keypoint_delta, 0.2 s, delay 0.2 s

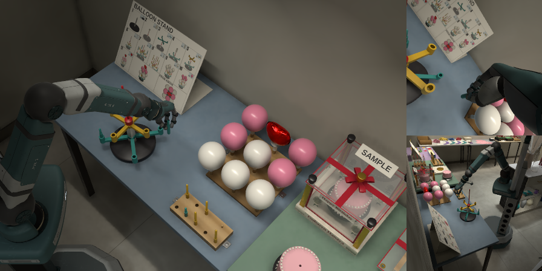R -119 1382 1026, 10 99 -11, 57 3 82, 0, tips 16 38 124, 21 50 125, 3 56 126. Base. Camera 1597, 1 82 58, 100 -1 0

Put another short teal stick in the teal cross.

R464534570504501504500500506t499509497i500496498m501494497 B500500500
